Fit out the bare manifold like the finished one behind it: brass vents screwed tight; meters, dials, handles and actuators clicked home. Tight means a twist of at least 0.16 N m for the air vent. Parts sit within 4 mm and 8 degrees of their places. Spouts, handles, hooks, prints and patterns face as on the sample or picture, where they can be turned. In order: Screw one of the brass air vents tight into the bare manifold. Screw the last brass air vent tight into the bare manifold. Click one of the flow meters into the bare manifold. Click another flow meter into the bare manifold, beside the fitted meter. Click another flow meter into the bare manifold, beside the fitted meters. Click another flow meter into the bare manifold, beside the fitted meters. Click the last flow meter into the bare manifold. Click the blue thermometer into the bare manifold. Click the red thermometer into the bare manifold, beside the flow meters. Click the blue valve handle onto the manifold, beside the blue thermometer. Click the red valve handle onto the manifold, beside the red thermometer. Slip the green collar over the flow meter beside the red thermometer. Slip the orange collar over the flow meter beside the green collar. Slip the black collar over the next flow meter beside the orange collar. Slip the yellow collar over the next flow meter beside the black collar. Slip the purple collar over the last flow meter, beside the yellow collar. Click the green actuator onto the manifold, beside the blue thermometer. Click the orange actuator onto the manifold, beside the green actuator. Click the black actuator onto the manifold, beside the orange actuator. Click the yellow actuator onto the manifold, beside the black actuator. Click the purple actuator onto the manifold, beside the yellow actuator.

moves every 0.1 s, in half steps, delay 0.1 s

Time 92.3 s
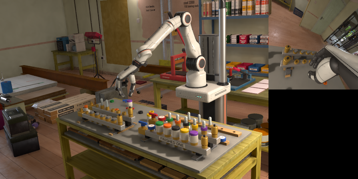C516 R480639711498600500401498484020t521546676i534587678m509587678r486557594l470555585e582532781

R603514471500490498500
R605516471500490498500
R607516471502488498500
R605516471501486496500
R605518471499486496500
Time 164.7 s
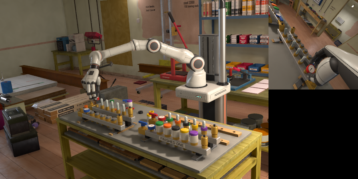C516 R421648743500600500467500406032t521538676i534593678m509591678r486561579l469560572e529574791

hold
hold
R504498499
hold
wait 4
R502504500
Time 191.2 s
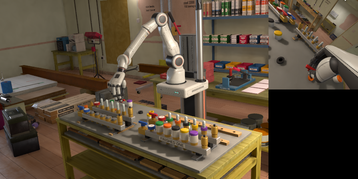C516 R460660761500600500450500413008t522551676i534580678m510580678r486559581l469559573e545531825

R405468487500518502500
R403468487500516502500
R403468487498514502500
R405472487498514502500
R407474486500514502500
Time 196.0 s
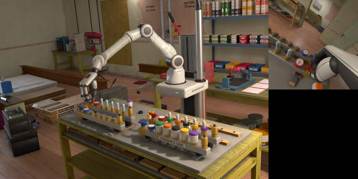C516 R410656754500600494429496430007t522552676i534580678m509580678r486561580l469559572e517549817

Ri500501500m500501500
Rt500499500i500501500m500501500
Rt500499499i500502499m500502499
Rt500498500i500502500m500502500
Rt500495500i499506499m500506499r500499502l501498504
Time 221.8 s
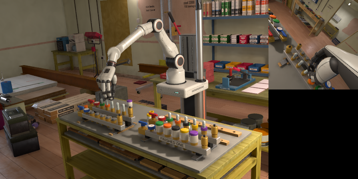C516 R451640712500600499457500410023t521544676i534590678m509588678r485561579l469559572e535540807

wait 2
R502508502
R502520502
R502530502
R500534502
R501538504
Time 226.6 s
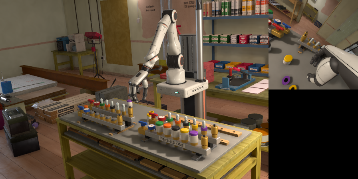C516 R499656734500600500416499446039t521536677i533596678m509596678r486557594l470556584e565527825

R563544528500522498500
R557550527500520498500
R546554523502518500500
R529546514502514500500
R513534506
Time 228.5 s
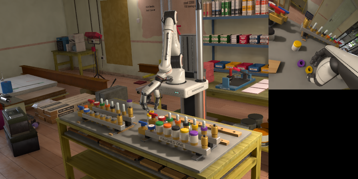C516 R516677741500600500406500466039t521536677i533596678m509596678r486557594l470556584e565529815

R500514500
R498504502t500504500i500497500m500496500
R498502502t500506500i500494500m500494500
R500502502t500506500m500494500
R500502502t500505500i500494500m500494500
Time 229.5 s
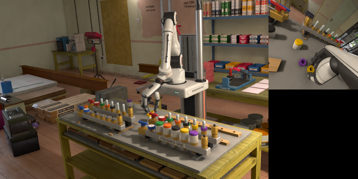C516 R516680741501600500406501465025t521541677i534589678m509587679r486557594l470556584e564530812

Rt501515496i499493498m500495497r500500496
Rm500494498r500500496l501501496
Rt501514496i499492498r500500496
R500490502t501515496r500501496l501501497
R498478500r500501496l500501497
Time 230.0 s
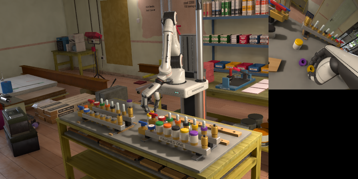C516 R516680741500600500406501466023t521543676i534589678m509587678r486557587l470557578e564530811

R496458499
R491440497500498500500r500501496l500501497
R482426489t502515496m499493497r500501496l500501497
R471422480500498500500t502517495i498490497m499492496
R455424471500496500500t502519495m499491496r499502498l500501498
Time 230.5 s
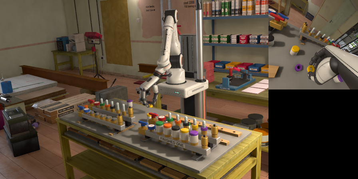C516 R514665739500600500406500465023t521543676i534589678m509587678r486558581l469559573e567527822

R443430462
R435442458500498500500m500492497r499502499
R430450452500498500500r500502499
R425458451500496500500
R423464449
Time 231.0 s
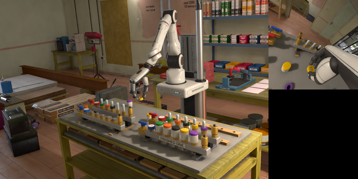C516 R497648727501600500407501462023t521544676i534589678m509587678r486561579l469559572e565527822

R421470448498498502500
R420472446498496502500
R419472448
R419474448498498502500
R425480451498498502500
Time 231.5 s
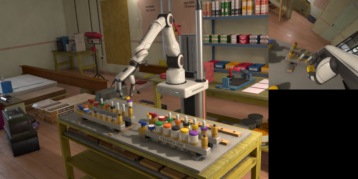C516 R475640712501600501409502460023t521544676i534589678m509587678r486561579l469559572e555532809

R434486456
R455498471497498505500
R473508484
R489510496
hold
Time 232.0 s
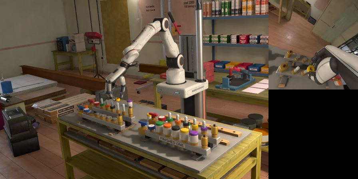C516 R461639702500600500409500458023t521544676i534589678m509587678r486561579l469559572e546539800

hold
hold
R500500502
hold
hold
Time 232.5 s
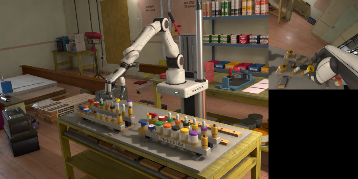C516 R461640702500600500409500458023t521544676i534589678m509587678r486561579l469559572e546539800

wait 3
R500508502
R500518502
R500530502
R500534502t503519495i498489497
R503536504
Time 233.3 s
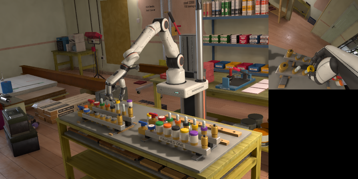C516 R461644702500600500409500458023t521544676i534589678m509587678r486561579l469559572e545540799

R503534504
R500532502
R500526502
R501516504
R501506504
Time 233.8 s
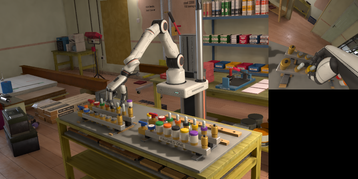C516 R461654702500600500409500458023t522544677i534589678m509587678r486561579l469559572e543542796

hold
R500500502
hold
hold
R500498502t502514496i499491497m500495498
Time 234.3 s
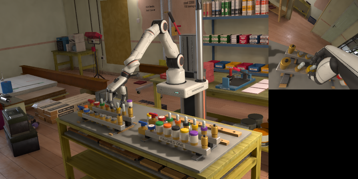C516 R461655702500600500409499458023t522544677i534589678m509587678r486561579l469559572e543543796

Rt501505499i500497499m500498499
Rt500499500i500501500m500501500
Rt500499500i500502500m500501500
Rt500498500i499502500m500502500
Rt500498500i500502500m500502500
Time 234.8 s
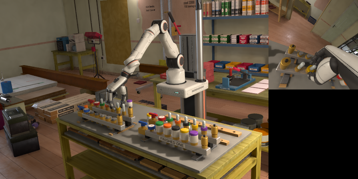C516 R461655702500600500409500458027t521542677i534591678m509589678r486561579l469559572e543543796

Rt500495500i500505500m500506500r500499502l500499502
Rt500497500i500503500
Rr500497508l501497507
R500494502r500498505l501498505
R500484502r500496506l501498508
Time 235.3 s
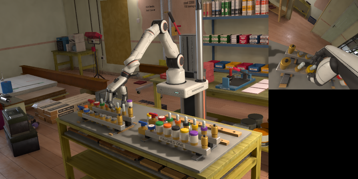C516 R461655702500600500409500458036t521538677i534595678m509595678r486559585l469557577e543543796

R500470502r500499507
R500446502l501499505
R507430505r500501505
R531436515
R557458527t500499500i500502500m500502500
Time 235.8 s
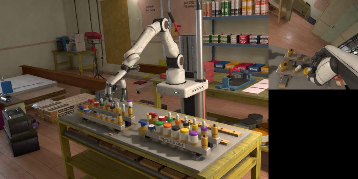C516 R462642703499600499409499458036t521538677i534595678m509595678r486557593l470555584e545540799

R576494534
R585524537502500498500i500501500
R587538539t500499500
R586542541
R584542541
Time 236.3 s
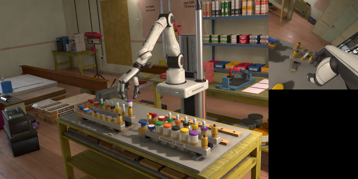C516 R484645712499600499409499458038t521537677i534597678m509597678r486557594l470555584e556532809

R586544541
R585544539
R583544539
R581550540
R574554535
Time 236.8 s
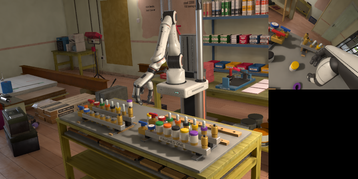C516 R507657723499600499409499458039t521536677i534596678m509597678r486557594l470555584e564529816

R561558529
R546558523
R525548514502500498500
R509534507
R500518502
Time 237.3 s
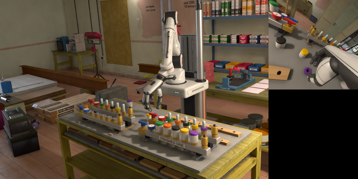C516 R520672728500600500409500458039t521536677i534596678m509597678r486557594l470555584e566530813

R500506502
R500500502
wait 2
R500508502
R500518502500500502500
R500524502
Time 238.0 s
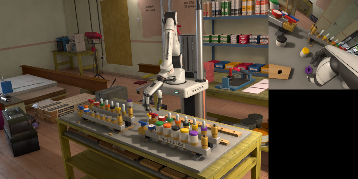C516 R520674728501600500409501458039t521536677i534596678m509597678r486557594l470555584e565530810

R500524502
R500516502
R500506502t500503500i500497500m500497500
R500500502t500506500i500494500m500495500
R498500502m500495500
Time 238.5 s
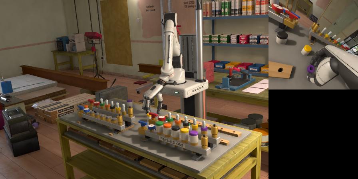C516 R520679728500600500409500458038t521537677i534596678m509596678r486557594l470555584e564532806

R498502502t500505500i500494500m500495500
Rt500504500i500494500m500495500
R500500502t500499500i500499500m500495500
Rt501507498i499497499m500498499r500500499
R500500502500498500500t502515496i499494498m499496498r500500496l501501497
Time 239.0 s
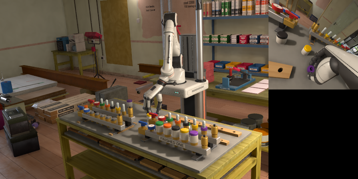C516 R520680728500600500409500458027t521541677i534589679m509589678r486557594l470555584e564532805

Rt502518495i499493498m499495497l501501496
Rt501513497i499494498m500495498r500500496
Rt501513497i499493498m500494498r500500496l501501496
Rt501514497i499492498r500500496
R500488502r499500496l500501497
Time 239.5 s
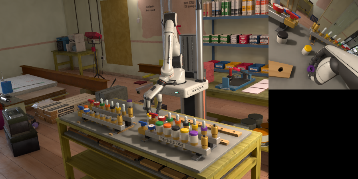C516 R520680728500600500410500457024t521543676i534589678m509589678r486557589l470556580e564532805

R498474502r499501496l500501497
R496452499
R491432493500498500500r500501496l500501497
R479418485t502515496m500493497l500501497
R464414477500498498500t502517495i498491497m500492497r500501497
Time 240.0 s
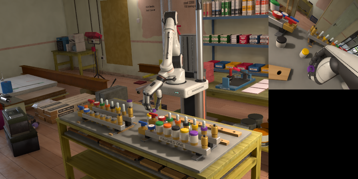C516 R519670728499600500410499457024t521543677i534589678m509589678r486558583l470558575e566530813

R450420467500496498500t503519495m499491497r500502498l500501498
R438428457i498490497
R429440450500496500500r499502499
R427452449t502519494r499502499
R422458446498496502500
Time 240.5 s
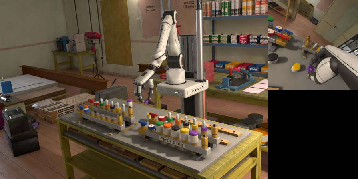C516 R505650717501600500411501455024t521543677i534588678m508589678r486560580l469559572e564529817

R418462444498496502500
R416466444
R420470446498498500500
R425476447498496502500
R430482452
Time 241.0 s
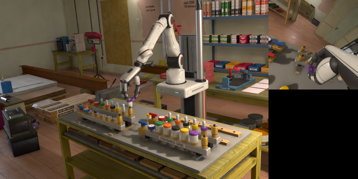C516 R483640701501600501412501452023t521544676i534588678m508589678r485561579l469559572e554534804

R450496465496498503500
R471506482
R489508496
R498504500
hold
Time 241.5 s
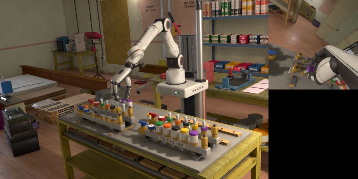C516 R471639693501600500413501451023t521544676i534588678m508589678r485561579l469559572e548540797

hold
hold
hold
hold
hold
R500508502
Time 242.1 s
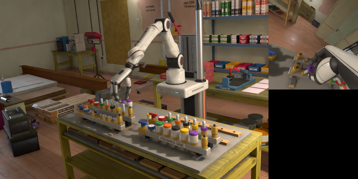C516 R471640693500600499413500451023t521544676i534588678m508589678r485561579l469559572e548540797

R502520502
R502530502
R500532502
R500536502
R501536504
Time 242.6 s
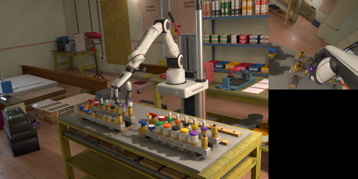C516 R471647692500600499413500451023t521544676i534588678m508589678r485561579l469559572e547541795

R500530502
R500526502
R501516504
R501506504
hold
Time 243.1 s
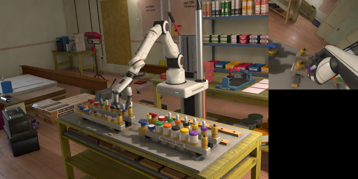C516 R471654692500600499413500450023t521544676i534588678m508589678r485561579l469559572e545543792

hold
Rt501509498i499495499m500496498
R500496502t500501500i500499500m500499500
Rt500499500i500501500m500501500
Rt500499500i500502500m500502500
Rt500499500i500502500m500502500
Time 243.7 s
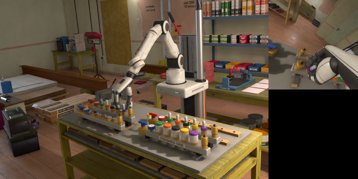C516 R471654692500600499413500451026t521542677i534589679m508590678r485561579l469559572e545543792

Rt500498500i500503500m500503500
Rt500496500i500505500m500504500r500498505l501498505
Rt501497500
Ri500502500r500497510l501497508
R501496504l500499505
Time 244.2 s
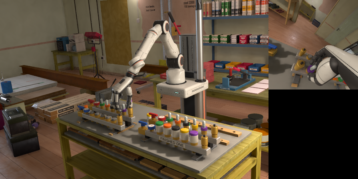C516 R471654692500600499413500451035t521538677i534595679m508595678r486559583l469558576e545543792

R501484504m501500500r500500505l500500504
R500468502r500500503l501500502
R500442502r500500503l501500502
R508426499l501500502
R538434486500494500500r500499502l500500502
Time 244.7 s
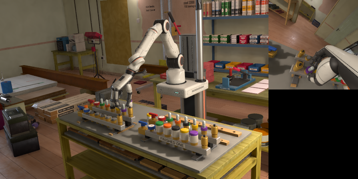C516 R471648693500600499413500451036t521538677i534595679m509595678r486558592l469556582e547542795

R571458473502488500500t500497500i500502500m500502500
R590484465502488500500t500494500i500506500m500506500l501499501
R595500463500488500500l501499501
R597510462500488500500
R597514462500486498500
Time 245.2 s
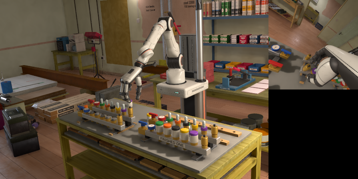C516 R490638685499600500418499443046t521533677i534600679m509600678r486557594l470556584e554538796

R598516464500486498500
R596516465500488498500
R596518465500488498500
R595520463500486498500
R593520463500486498500
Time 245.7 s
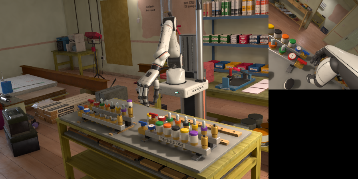C516 R516643674499600500425500434048t521532677i534601679m509601678r486557594l470555585e561539792

R594520465500488498500
R594524465500488498500
R596526465498486500500
R594530465498486500500
R586534468500488498500
